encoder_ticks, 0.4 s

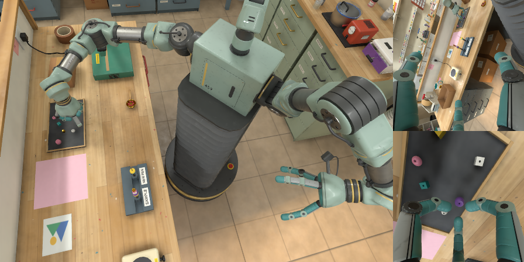R joints 59 69 -66 89 -132 101 33, 461 -488 42, 2 0 -100, -70 72 -1, 29, tips 0 -23 133, 20 11 133, -20 11 133. L joints 148 12 111 117 7 132 29, 330 351 382, 38 -79 -49, -89 -18 -41, 142, tips 0 82 147, 71 -41 147, -71 -41 147. Torso joints 436. Base. Camera 660 190 1037, -44 -19 -88, -57 81 11
2718,2831,1302,3063,544,3197,2426,29,0,-23,133,20,11,133,-20,11,133,3730,2184,3307,3382,2132,3555,2373,142,0,82,147,71,-41,147,-71,-41,147,436,0,0,2048

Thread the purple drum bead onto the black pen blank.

2718,2827,1295,3051,541,3202,2417,29,0,-22,133,20,11,132,-20,11,133,3730,2184,3307,3383,2132,3554,2373,142,0,82,147,71,-41,147,-71,-41,147,436,0,0,2048
